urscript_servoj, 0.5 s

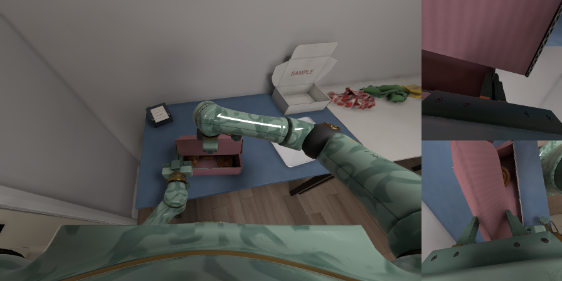R joints 64 13 -80 102 87 -119 34, 424 1 185, 27 0 -96, -96 2 -27, 59. L joints -11 10 -33 101 -82 -44 111, 429 135 128, 100 7 -6, -7 100 -5, 2. Torso joints 427. Base. Head 0 55. Camera 111 0 653, 57 0 -82, 0 -100 0
servoj([1.1134, 0.2191, -1.3940, 1.7734, 1.5158, -2.0809, 0.5923]) # right
rq_move(119) # right
servoj([-0.1974, 0.1699, -0.5697, 1.7681, -1.4236, -0.7662, 1.9313]) # left
rq_move(250) # left
set_torso([0.427])
set_base([0.000, 0.000, 0.0000])
set_head([0.0002, 0.9604])

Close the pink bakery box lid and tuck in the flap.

servoj([1.1122, 0.2175, -1.3949, 1.7667, 1.5101, -2.0790, 0.5929]) # right
rq_move(107) # right
servoj([-0.1975, 0.1767, -0.5748, 1.7677, -1.4365, -0.7653, 1.9548]) # left
rq_move(199) # left
set_base([0.000, 0.000, 0.0004])
set_head([-0.0015, 0.9607])
